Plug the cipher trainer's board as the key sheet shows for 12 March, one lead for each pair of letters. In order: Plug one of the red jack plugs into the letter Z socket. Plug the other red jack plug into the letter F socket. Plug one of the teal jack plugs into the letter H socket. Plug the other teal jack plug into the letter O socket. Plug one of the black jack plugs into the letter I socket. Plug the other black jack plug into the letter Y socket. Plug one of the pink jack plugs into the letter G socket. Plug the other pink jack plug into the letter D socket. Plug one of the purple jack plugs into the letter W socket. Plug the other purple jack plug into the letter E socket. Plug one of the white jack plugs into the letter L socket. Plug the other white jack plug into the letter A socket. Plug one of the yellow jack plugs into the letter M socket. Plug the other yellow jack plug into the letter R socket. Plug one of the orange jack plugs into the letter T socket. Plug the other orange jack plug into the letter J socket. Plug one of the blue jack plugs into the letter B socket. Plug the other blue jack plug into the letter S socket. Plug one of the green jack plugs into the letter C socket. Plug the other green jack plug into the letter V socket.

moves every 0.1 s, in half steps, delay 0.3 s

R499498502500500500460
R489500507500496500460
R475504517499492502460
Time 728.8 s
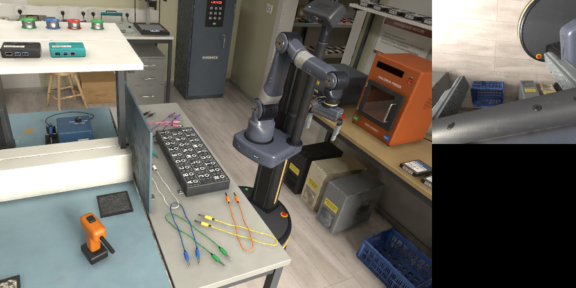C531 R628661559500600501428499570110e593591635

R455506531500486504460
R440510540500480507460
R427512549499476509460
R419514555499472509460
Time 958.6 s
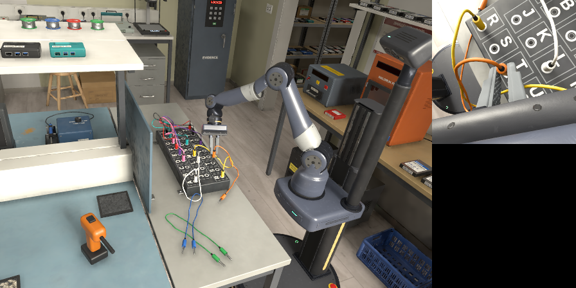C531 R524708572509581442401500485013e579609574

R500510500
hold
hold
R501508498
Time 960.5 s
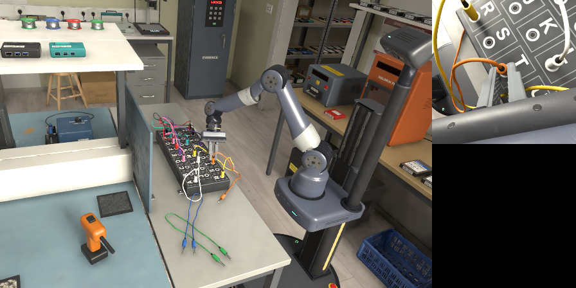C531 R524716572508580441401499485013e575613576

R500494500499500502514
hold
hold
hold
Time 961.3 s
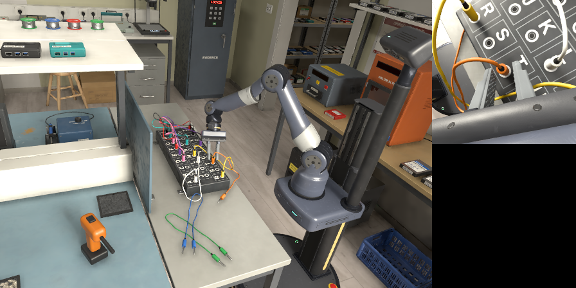C531 R524715572508581441401499485027e575612575

R495430546
R494418548
R490414527499506502511
R490418486495516504500
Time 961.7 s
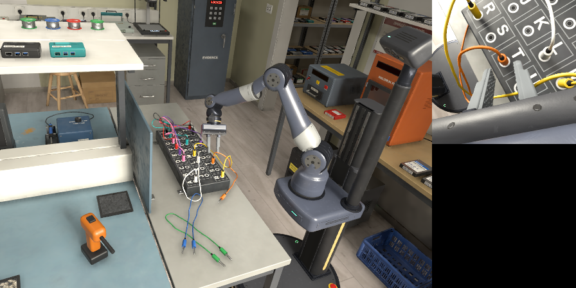C531 R523708578508581441401499485030e578611577

R490434451491522504500
R492454434485526498500
R490472433481530493500
R489480434479530492500
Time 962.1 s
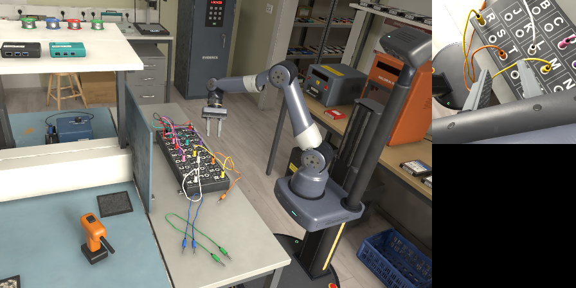C531 R521690583503580440401497490041e583607576

R491484438479528489500
R493488444478526486500
R492492448478526486500
R494492449479526485500
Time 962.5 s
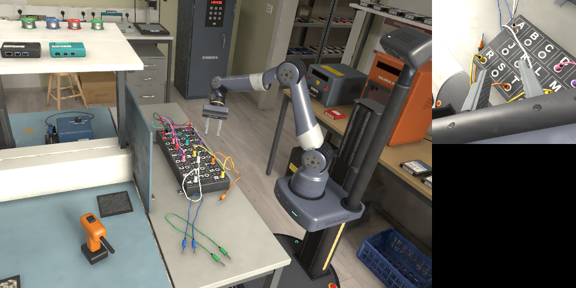C531 R519683569492572431401501512041e588602571

R495492452479524485500
R495494455477524484500
R495496459478524482500
R495496462479524480500
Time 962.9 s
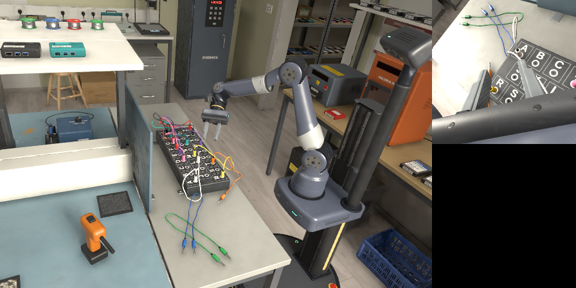C531 R517681559486563423405512528041e589601568

R497496463479522480500
R496496465478522479500
R498496466478522479500
R497498470479520480500
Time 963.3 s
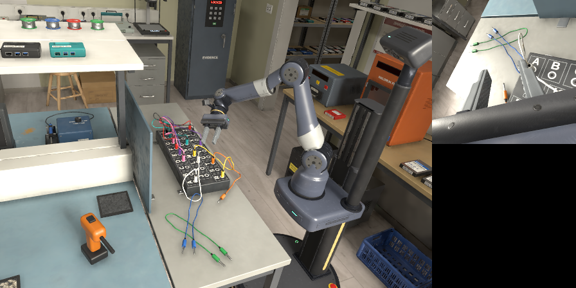C531 R515680548478551417416533543041e590600566

R499498471480520478500
R498498473479520477500
R497496475479522477500
R499498476479522477500
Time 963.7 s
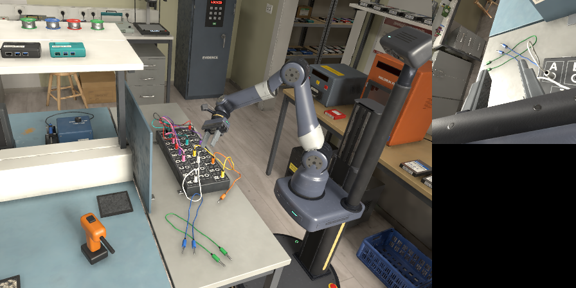C531 R514679541471541414430552548041e589600565

R502498478480520478500
R501498479480518478500
R500498481479518477500
R499498483480520476500
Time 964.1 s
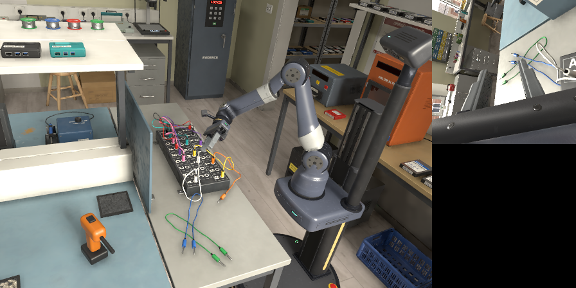C531 R513679535463532413448571548041e590599563

R501498484480520476500
R503498483479518477500
R504498486479518477500
R505498489479518477500
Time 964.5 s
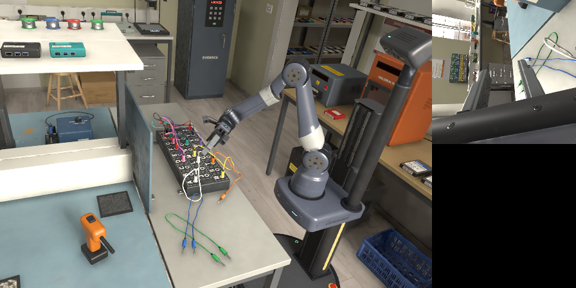C531 R513678531455526414468585542041e590599561

R504498490480518476500
R504498490480518476500
R505496492479518477500
R507498493479518477500
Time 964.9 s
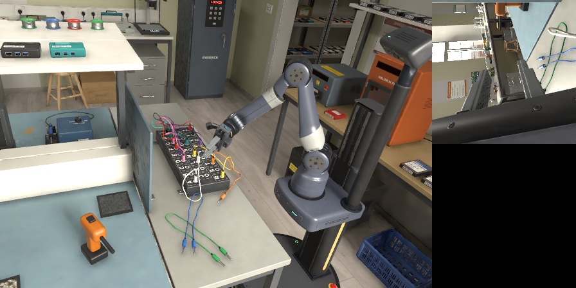C531 R513678528448521417489595530041e592598559

R509498494479518477500
R509498496479518477500
R509500496479518477500
R511502497477518476500
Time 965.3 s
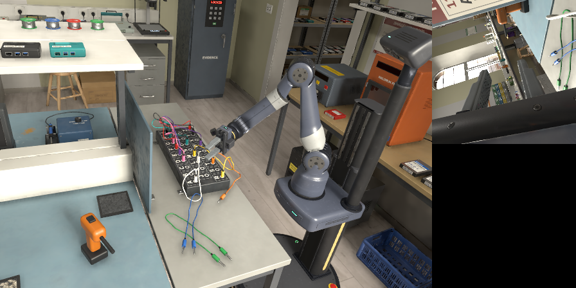C531 R514678526440518422510598515041e594597558

R513502498477518476500
R514502500479518477500
R514504500479518477500
R515506502477518476500
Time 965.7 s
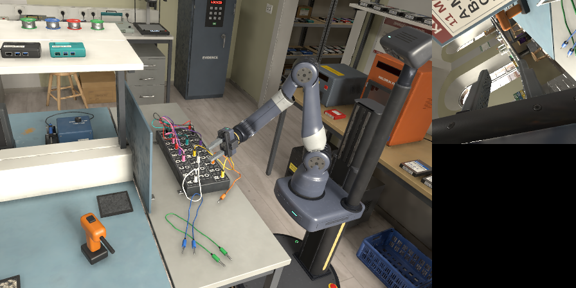C531 R516678525433516427525597498041e597595556

R517506503476518478500
R518506504478518479500
R518510504479518477500
R520512505479518477500
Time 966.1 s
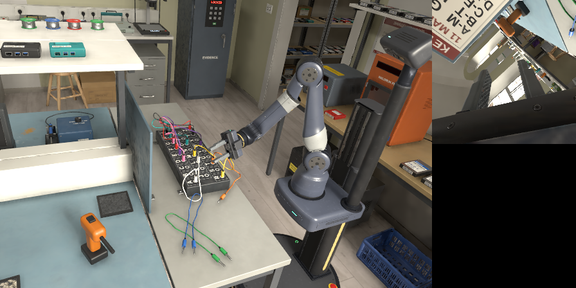C531 R519679525426516435542587475041e600594554

R522514507479518477500
R525516506477518476500
R525518506477518476500
R525522509479520477500
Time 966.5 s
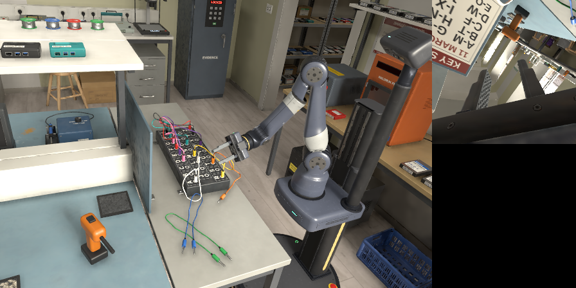C531 R523681526420519443550574454041e604593552

R525524509479518477500
R525528509479518477500
R527534510480518476500
R529538511481518474500
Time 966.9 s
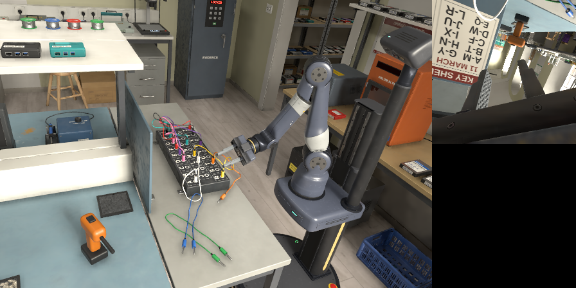C531 R529685527416523451553555436041e606592551

R527544510481518474500
R525550509482516472500
R525560509483516471500
R522568509487516468500
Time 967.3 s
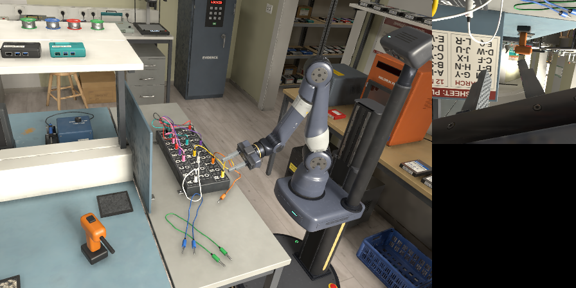C531 R535692529415531458551534421041e606592550

R517574506490512470500
R513576506492508471500
R507566504493506477500
R505552503496502483500
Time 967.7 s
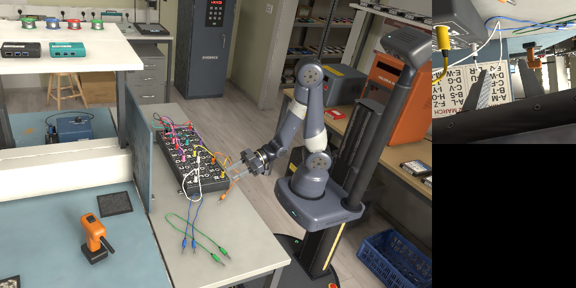C531 R540705531418544464546513412041e597595551

R503534499499500490500
R502514501
hold
hold
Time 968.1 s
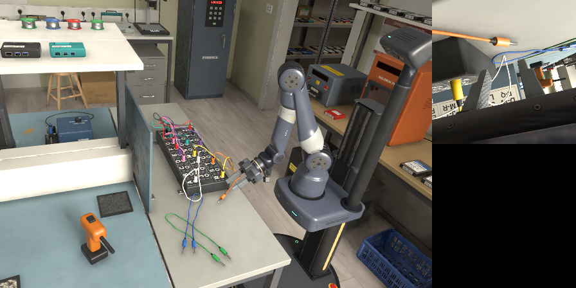C531 R542719531425556464543500410041e582602552

hold
R488514493
R479528485
R476534482
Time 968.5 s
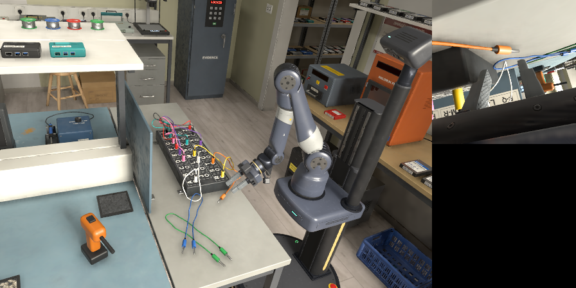C531 R542721531426557465543500410041e581603553

R477532488
R483526494
R490518496
R496508500
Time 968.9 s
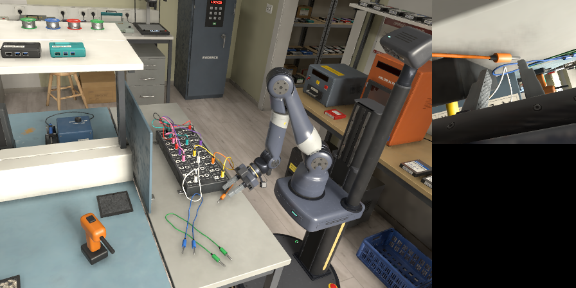C531 R538726529426557464543500410041e573608550

R499502502
R499502502
hold
hold
